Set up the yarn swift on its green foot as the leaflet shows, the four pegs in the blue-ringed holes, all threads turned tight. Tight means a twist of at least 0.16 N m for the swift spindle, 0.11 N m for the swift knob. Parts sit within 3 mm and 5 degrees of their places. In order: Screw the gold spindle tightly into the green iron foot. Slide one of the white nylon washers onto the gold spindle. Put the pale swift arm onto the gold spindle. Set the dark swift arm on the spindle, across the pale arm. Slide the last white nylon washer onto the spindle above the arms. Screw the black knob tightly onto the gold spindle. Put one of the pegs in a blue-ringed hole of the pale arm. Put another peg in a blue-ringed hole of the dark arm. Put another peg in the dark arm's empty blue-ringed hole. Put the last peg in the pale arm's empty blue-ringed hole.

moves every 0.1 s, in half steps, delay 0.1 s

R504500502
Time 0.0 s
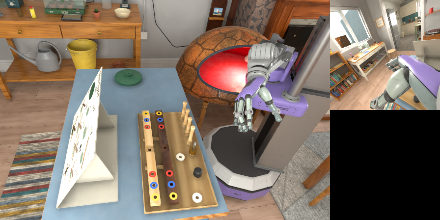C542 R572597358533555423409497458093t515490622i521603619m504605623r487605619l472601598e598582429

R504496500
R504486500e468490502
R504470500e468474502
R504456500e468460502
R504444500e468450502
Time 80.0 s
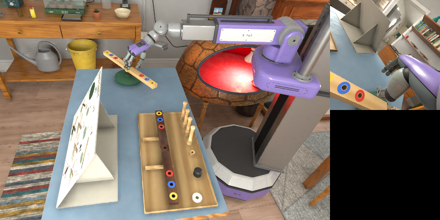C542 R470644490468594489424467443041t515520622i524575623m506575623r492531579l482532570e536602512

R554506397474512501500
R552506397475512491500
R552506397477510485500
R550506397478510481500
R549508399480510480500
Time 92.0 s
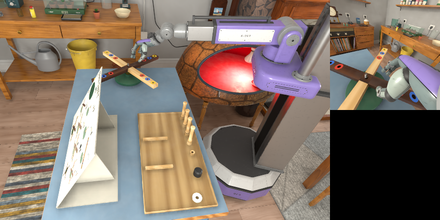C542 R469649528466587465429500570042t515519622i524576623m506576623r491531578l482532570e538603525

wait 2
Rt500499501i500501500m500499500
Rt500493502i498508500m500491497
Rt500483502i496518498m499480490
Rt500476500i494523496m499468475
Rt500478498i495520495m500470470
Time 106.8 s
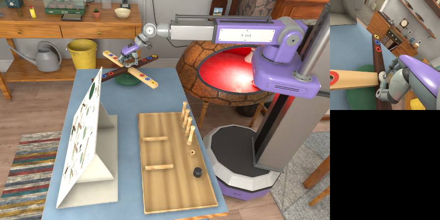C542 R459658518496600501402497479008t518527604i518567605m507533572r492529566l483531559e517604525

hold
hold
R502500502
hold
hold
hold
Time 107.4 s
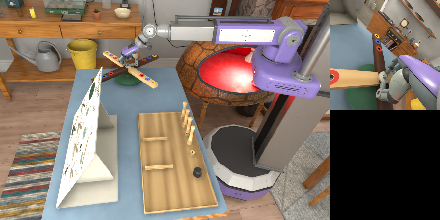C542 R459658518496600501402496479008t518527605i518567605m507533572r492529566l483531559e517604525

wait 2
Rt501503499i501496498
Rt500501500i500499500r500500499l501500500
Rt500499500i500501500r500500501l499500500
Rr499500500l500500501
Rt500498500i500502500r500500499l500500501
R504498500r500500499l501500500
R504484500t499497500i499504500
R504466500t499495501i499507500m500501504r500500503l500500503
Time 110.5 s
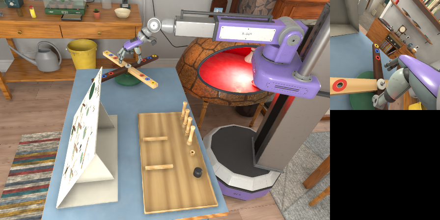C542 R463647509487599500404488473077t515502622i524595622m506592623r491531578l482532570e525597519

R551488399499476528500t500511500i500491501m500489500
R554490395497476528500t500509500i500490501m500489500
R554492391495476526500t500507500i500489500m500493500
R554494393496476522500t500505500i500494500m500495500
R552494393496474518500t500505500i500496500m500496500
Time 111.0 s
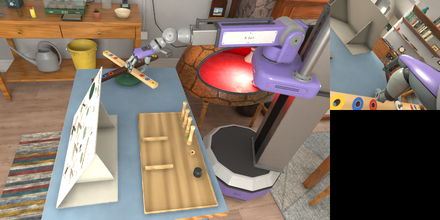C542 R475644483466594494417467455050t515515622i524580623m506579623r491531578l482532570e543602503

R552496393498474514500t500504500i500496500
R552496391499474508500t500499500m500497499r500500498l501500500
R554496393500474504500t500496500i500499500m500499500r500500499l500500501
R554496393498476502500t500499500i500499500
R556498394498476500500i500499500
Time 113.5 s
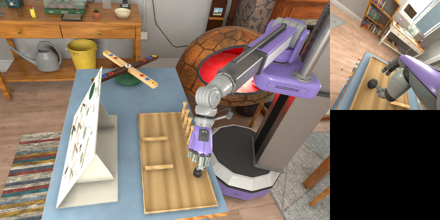C542 R542659366500600500490500401042t515519622i524576623m506576623r491531578l482532570e562605411

hold
hold
hold
R502518502
R502538502500498500500
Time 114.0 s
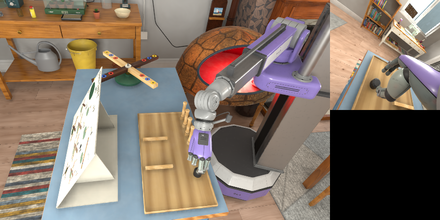C542 R542661366500600500490500401042t515519622i524576623m506576623r491531578l482532570e562607411

R502550500
R500548500t500502500i500498500m500498500
R502538500t500505500i500495500m500495500
R502526502i500495500
R504514500t500505500i500495500m500495500
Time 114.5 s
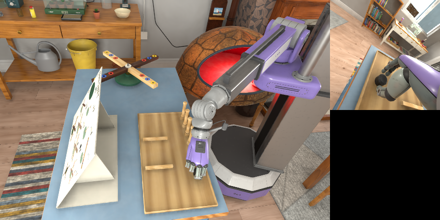C542 R542672366500600500491500400034t515523622i524572623m506572623r491531578l482532570e562616411

Rt500504500i500495500m500495500
Rt500504500i500495500m500495500
Rt500504500i500494500m500495500
R502500502t500503499i500498499m500498499
Rt501512497i499495499m500495498r500499497l501500498
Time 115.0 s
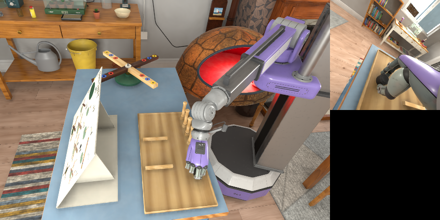C542 R542672366500600500491500400027t515525623i524567623m506567623r491531578l482532570e562617411

Rt502520493i499492498m500492497r500499496l502499496
Rt502522492i499490498m500490496r500499496
Rt502522492i499488497m499489496r500499496l502499496
R502490502t502520493m499488496r500499496l501499496
R500470504i498488497r500499496l501499496
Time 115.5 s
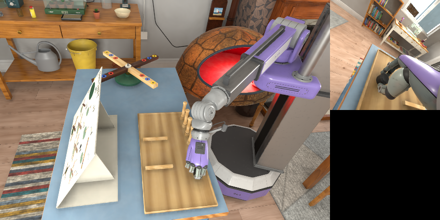C542 R542672366500600500491500400024t515528622i524566623m506567623r491530574l483531565e562616411

R487456523500502500500r500499496l501499496
R468452551t502521493r500499496l501500496
R449456575500504500500
R440460590r500499496l500500498
R437466594502504500500
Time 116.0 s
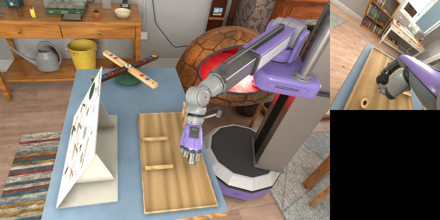C542 R533661379501600499489499401024t515528622i524566623m506567623r492529569l484530559e555607423

R435470597502504500500r500500496l500501498
R435474595
R435474595500504502500
R435476597r500500497
R435476599502504500500
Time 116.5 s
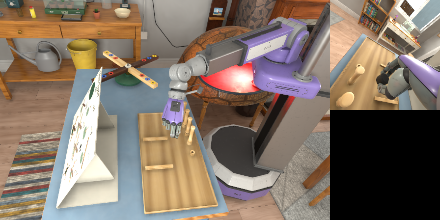C542 R516654403500600499485499401024t515528622i524566623m506567623r492529566l483531557e543601444

R435478599502504500500
R436478602502504500500
R438480602502504500500
R440480602500504500500
R440482602500504500500
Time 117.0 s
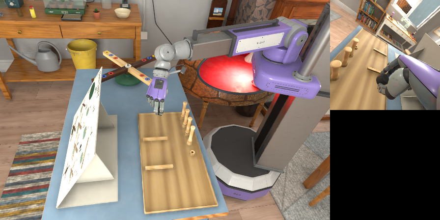C542 R500649429500600500482500402024t515528622i524566623m506567623r492528565l483531556e530596465

R442482602
R442482604502504500500
R446484607
R448484609502504500500
R448486607502504500500
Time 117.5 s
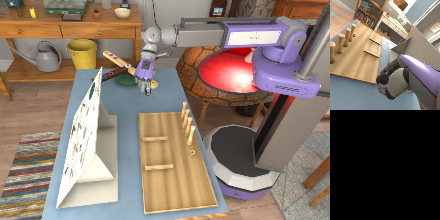C542 R486645455501600500479500402024t515528622i524566623m506567623r492528565l483531556e518592487

R448486609
R450486609500504500500
R452488609500504502500
R453490612502504502500
R454492610502504500500
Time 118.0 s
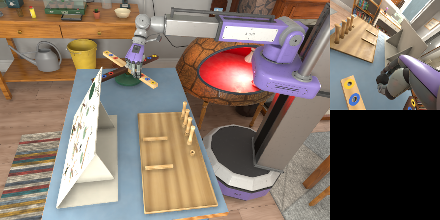C542 R474642482500600500476500403024t515528622i524566623m506567623r492528565l483531556e507589510

R453492612
R454494610500504500500
R454498608500504500500
R459504596502504500500
R465512583
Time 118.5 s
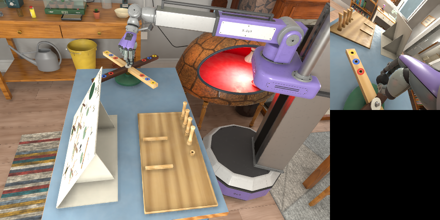C542 R462641509501600500473500404024t515528622i524566623m506567623r492528565l483531556e496588533

R475518560
R488526533500502500500
R496524514
hold
Rt503521493
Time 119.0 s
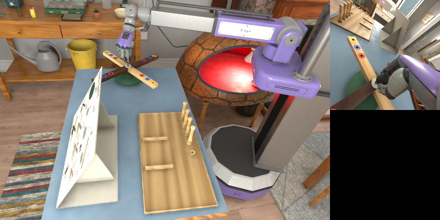C542 R458646517501600500472500404024t515528622i524566623m506567623r492528565l483531556e492592540

hold
hold
R502502500
R502506500
R504510502
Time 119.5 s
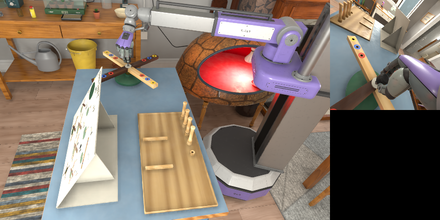C542 R459646517501600500472500404024t515527622i524566623m506567623r492528565l483531556e492593540

R504512502
R502512502
R502512500
R502512500
R502512500
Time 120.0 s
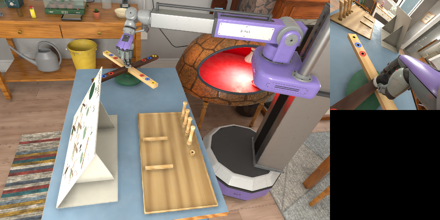C542 R459649517501600500472500404024t515527622i524566623m506567623r492528565l483531556e492596540

R502512502
R504508502
hold
hold
R502502500500520500500
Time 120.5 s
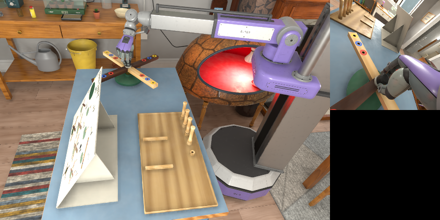C542 R459651517500600500472500404024t515527622i524566623m506566623r492528565l483531556e492597540

R502502500500542500500t503520493i498489497m500490496
R504504500502570500500
R504504502502590500500t503519494i498489498
R504504502502602502500
R504504502500606502500
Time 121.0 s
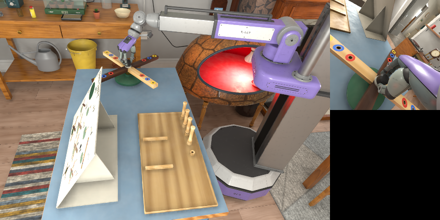C542 R459651517501600500423501437024t515527622i524566623m506566622r492528565l483531556e507597534

R504504500500606502500
R504504500502606500500
R504504500502606500500
R504504500502606500500
R504504500502606500500
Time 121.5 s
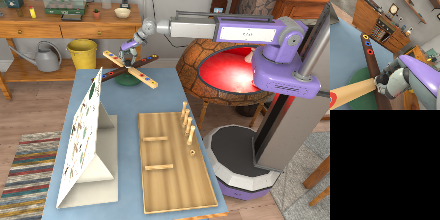C542 R459651517501600499402501522024t516527622i524566623m506566622r492528565l483531556e516597515

R502504500504606500500
R502504500504606500500
R502504500502606500500
R502504500502606500500t502518494m500491497
R502504500502602498500
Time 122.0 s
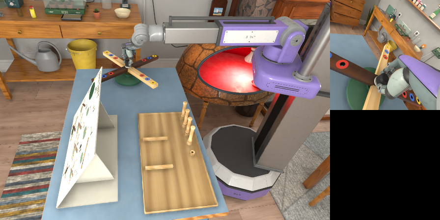C542 R459651517499600499457500590024t516527622i524566623m506566622r492528565l483531556e504597496

R502504502502594498500
R502504500500580498500t501514496i498492498m500494498
R502502500500556498500t501505499i499498500m500498500r500500499
R502502500500532498500t501500500i500501500m500501500r500499500
R504504500500510498500t501500500r499500500
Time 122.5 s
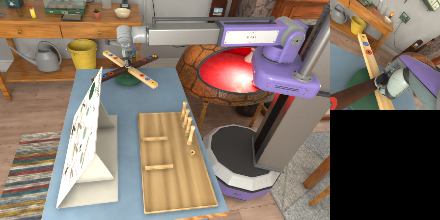C542 R459651517500600500514500599026t515526622i524567623m506567623r492528565l483531556e488597492

R504504502500492500500t501499500i500501500m500501500r500500499
R502502502500466500500m500501500r500500499
R502500500500440500500t500497500i500503500m500503500
R504498500500412500500t499495500i500507500m500505500r500500503l500499504
R504498500500394500500i500505500l499500505
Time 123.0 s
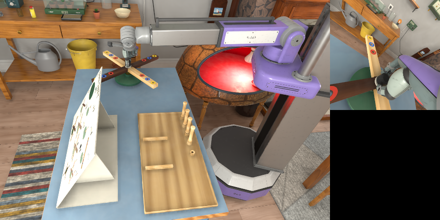C542 R459651517501600500478500598033t516523622i524571624m506571623r492528566l483531557e498598493

R504498502498386502500t499499500r500502507l499500509
R504498502498384502500r500501506l500500505
R504498502498384502500r500501505l501500506
R504498502500382504500r500501503l500500505
R502498502498382504500r500501503
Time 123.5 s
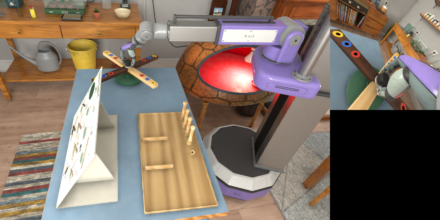C542 R459651517502600501407501536037t515521622i524574623m506573623r492530575l483531566e515597510

R502498504498384504500r499501502
R502498504498384502500r499501502l500501502
R502498502498384502500
R500496502496384502500r500501501
R500496502496388500500t500503500i500493500m500498500l500501502
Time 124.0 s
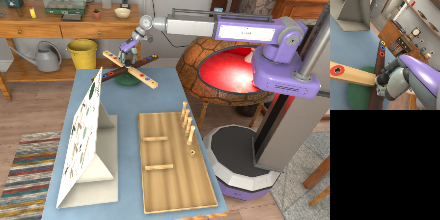C542 R459651517500600502419501441037t515521622i524574623m506573623r491531578l482531569e509597532

R502496504496406500500t500506500i500490500m500495500
R502498502496432500500i500490499
R502498502496464500500t500505500i500493499m500495500
Rt500500499i500496499m500495500
Rm500495500
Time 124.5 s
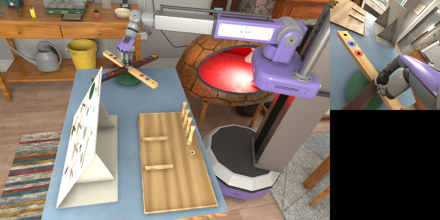C542 R459651517499600500457500409027t515525623i524567623m506568623r491532578l481532571e497597539

Rt500508498i499494499m500498499r500499499l501500499
Rt501516496i498491498m500495497r500499496l502500497
R504500502500510500500t502521494i498488498m500492497l502499496
R502500502500528500500t502517495i498489498m500493497r500499496l502499496
R502500502500558500500t502515495r500499496l502499496
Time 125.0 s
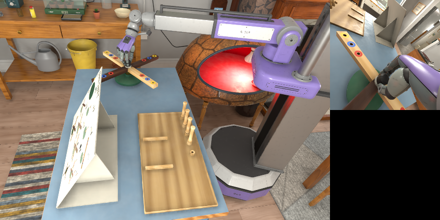C542 R459651517500600500450500413025t515527622i524566623m506567623r492531575l483531567e499597539

R502500502502588500500t502515495m500492497r500499496l501499496
R504500502502606500500t502517494i498489497r500499496l501499496
R504500504500612500500t502519494i498488497m499491497r500499496l501500496
R504500502500614502500t502518494r500499496l501500497
R504500502502614502500r500499496l501500498
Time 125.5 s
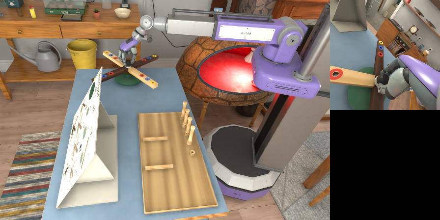C542 R459651517501600499402501481024t515528622i524566623m506567623r492529570l484530560e515597524

R504500502504616500500r500499496l500500498
R502500502504614500500
R502500502502616500500t502517495r500500496l500501499
R502500502502616500500
R504500502504616498500
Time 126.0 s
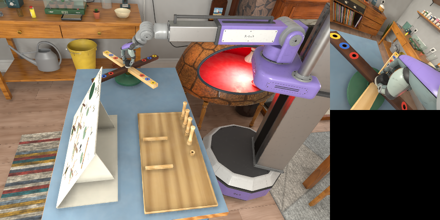C542 R459651517500600498431501572025t516527622i524566623m506567623r492528566l483530557e511597502

R504500502504614498500
R502500502502606498500t500518494m500492497r500500497l501500500
R502500502500594500500
R504498502500568498500t500510498i499494499m500496499r500500499l500501500
R504498502502542498500t501500500i500501500m499500500r500500501l500500501
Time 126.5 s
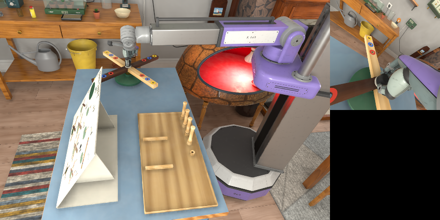C542 R459651517500600500507500600025t515526622i524565623m506566622r492528564l483531556e490597492

Rt501500500m500501500l500500501
R504500500500500500500t501500500i500502500m500501500
R502500500498478500500m500502500
R502500500498452500500t500500499i500502500m500502500
R502500500500424500500t500496499i500505500m500505500l500500501
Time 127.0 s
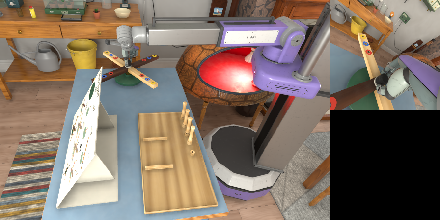C542 R459651517500600500500500600029t517524622i524568623m505568623r492528566l483531557e492597492

R502500500500402500500t499495499i500506500r500500503l500500502
R502500500500390502500t499497500m501504500r499502506l500501509
R504500502500384502500t499500500r499502507l500500506
R504500502500382502500r499502506l500501509
R504498502498384502500r500502504
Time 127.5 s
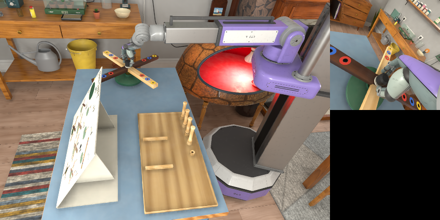C542 R459651517502600500421501561038t515521622i524574623m506573623r491530573l483531565e512597504

R502498502498384504500r500501503l500501506
R502498502498384504500r500500502l500501502
R502498504498384504500r500500502l500501502
R502498504496384502500l500501502
R500498504496384502500
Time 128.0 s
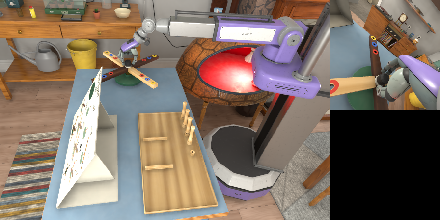C542 R459651517501600501406502467038t515521622i524574623m506573623r492531578l482532570e513597526

R500498502496384502500
R500498502496396502500t500503500i499494500m500497500
R502498502496420502500t500504500i499493500m500496500
R502498502498450500500t500504500i500492499m500496500
Rt500504500i500494499m500496500
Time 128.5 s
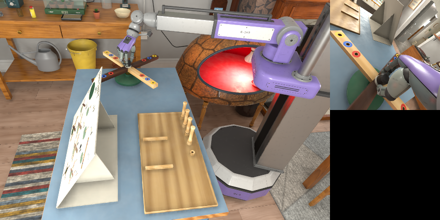C542 R459651517499600501455500411030t515524622i524569623m506570623r492532579l482532570e498597539

Rt500503500i500498499m500496500
R502498502498500500500t500504500m500495500
Rt500502500i499498500m500499500r500500499
Rt500508498i499494499m500496498r500499496l501500498
R502500502500502500500t501511496i499492498m500494497l501499496
